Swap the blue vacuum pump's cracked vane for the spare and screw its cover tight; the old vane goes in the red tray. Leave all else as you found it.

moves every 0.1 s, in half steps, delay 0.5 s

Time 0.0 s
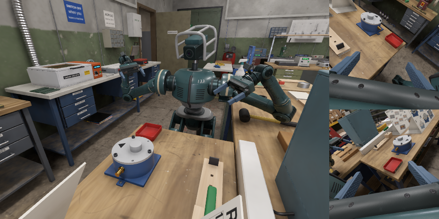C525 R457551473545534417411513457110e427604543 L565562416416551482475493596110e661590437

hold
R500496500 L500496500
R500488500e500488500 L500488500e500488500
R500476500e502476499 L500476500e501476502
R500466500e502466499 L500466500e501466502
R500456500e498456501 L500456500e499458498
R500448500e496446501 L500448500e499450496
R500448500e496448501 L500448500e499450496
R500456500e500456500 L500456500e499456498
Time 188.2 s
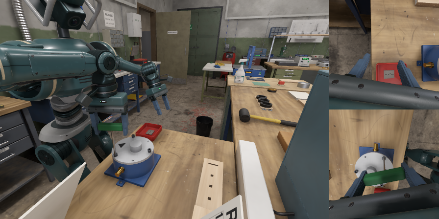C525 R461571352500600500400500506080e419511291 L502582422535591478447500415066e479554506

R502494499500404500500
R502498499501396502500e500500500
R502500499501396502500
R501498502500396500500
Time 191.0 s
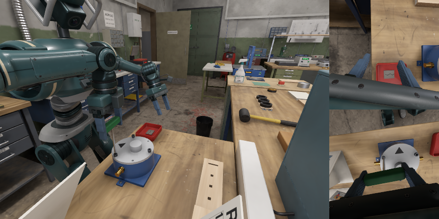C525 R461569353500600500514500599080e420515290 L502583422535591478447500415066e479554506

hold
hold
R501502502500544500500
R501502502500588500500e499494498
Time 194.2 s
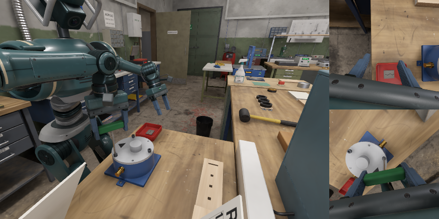C525 R461571352500600500416499445080e419513290 L502582422535591478447500415066e479554506

R500502500500562500500
R501502502499556498500
R500502500499548498500
R500502500500540500500
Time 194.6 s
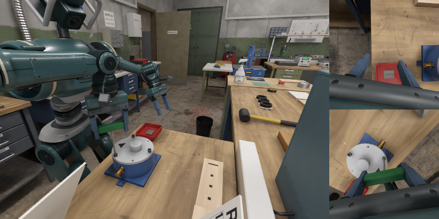C525 R461571352500600500413499451080e419513291 L502582422535591478447500415066e479554506

R501502502500526500500
hold
hold
R500502500500500500500
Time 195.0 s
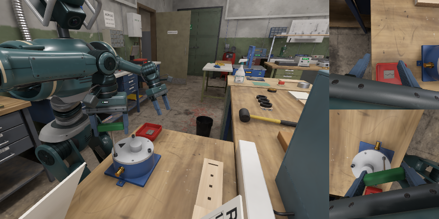C525 R461571352500600500401500487080e419512291 L502582422535591478447500415066e479554506

R500500500500492500500
R500492500499490498500
R500480500499482498500
R501476502500450500500
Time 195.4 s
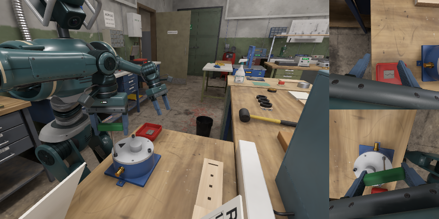C525 R461571352500600500400500497080e419513290 L502582422535591478447500415066e479554506

R501482502501414502500e501492502
R502486499500398500500e499490503
R502486499500396500500
R501486502500394500500
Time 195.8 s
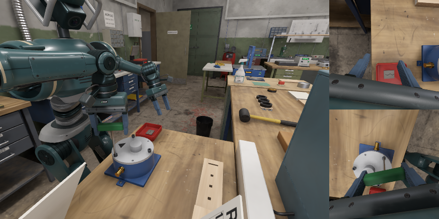C525 R461570352500600500400500491080e419513290 L502583422535591478447500415066e479554506

R504486505500394500500
R507488510500396500500
R507488516500396500500e520488511
R509488520501396502500
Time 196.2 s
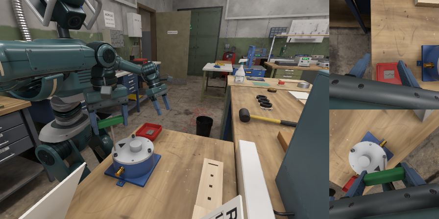C525 R461566352500600500425500434080e418511291 L502582422535591478447500415066e479554506

R511488521500396500500
R511492521500394500500
R510494524500394500500
R512496527500394500500e531494517
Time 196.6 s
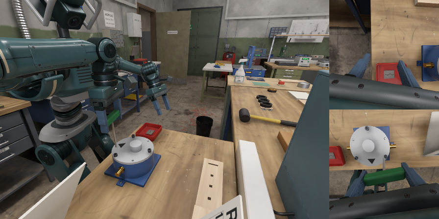C525 R462563354500600500494500400080e420511291 L502582422535591478447500415066e479554506

R513498529500396500500e532492519
R513500529501396502500e535498520
R513500529501396502500e535502520
R513500529500394500500e533502520
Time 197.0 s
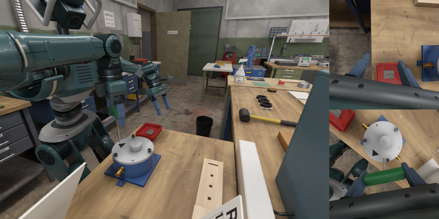C525 R465561359500600500566500425080e426510294 L502583422535591478447500415066e479554506

R512500527500394500500e530504518
R510500524500396500500e527506517
R510500522500396500500e524506516
R510500522500396500500e524510516
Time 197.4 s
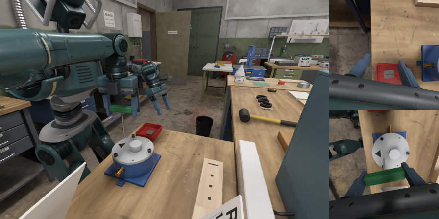C525 R467561365499600500600501494080e433509297 L502582422535591478447500415066e479554506

R507500521500394500500e522508516
R507500516501394502500e520508515
R506500513501396502500e514506511
R505500511500396500500
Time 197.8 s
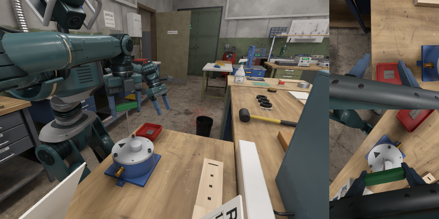C525 R470561371500600500575500567080e440510301 L502582422535591478447500415066e479554506

R505498511500394500500
R505498511500396500500
R504500509500402500500
R502500505500438500500
